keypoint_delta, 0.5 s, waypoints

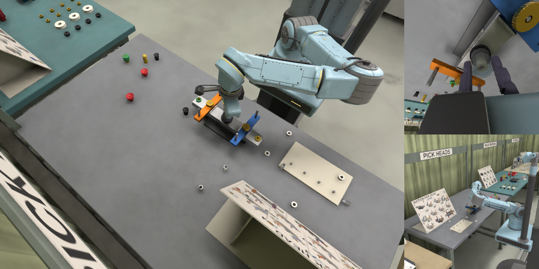R 88 679 497, 0 100 1, 15 1 -99, 33. Base. Camera 775, 1 86 50, 100 -1 0

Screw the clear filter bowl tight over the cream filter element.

R511500497516500466482499536 B500500500
